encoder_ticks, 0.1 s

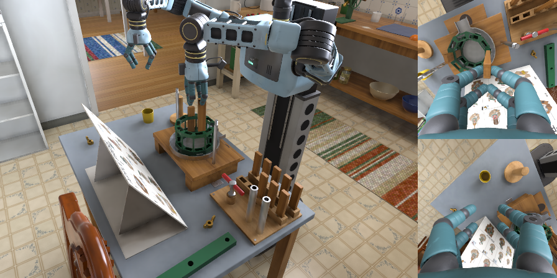R joints 119 48 -104 89 -71 98 76, 504 -249 291, 0 0 -100, -81 59 0, 36, tips 19 -26 131, 19 26 131, -19 26 131, -19 -26 131. L joints 125 27 -111 90 -58 87 128, 472 91 285, -2 0 -100, 33 94 -1, 6, tips 19 11 130, 19 -11 130, -19 -5 129, -19 6 129. Torso joints 629. Base. Camera 908 786 734, -47 -66 -59, -83 56 4
3400,2591,867,3058,1237,3163,2917,36,19,-26,131,19,26,131,-19,26,131,-19,-26,131,3473,2351,788,3076,1386,3042,3500,6,19,11,130,19,-11,130,-19,-5,129,-19,6,129,629,0,0,2048

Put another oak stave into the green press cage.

3401,2592,867,3060,1238,3163,2917,37,19,-26,131,19,26,131,-19,26,131,-19,-26,131,3466,2344,784,3069,1381,3028,3518,0,19,-2,124,19,11,119,-19,12,119,-19,-11,120,629,0,0,2048
